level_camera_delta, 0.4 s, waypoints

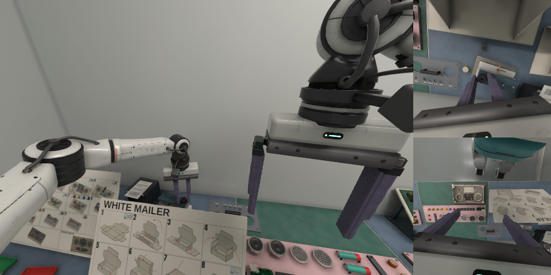R 149 210 172, 0 100 0, -95 0 30, 128. L -99 473 462, 0 100 0, -99 0 -14, 32. Base. Camera 1389, 0 38 93, 100 0 0

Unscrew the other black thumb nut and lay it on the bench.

R500500500 L500500500500576500468 B500500500
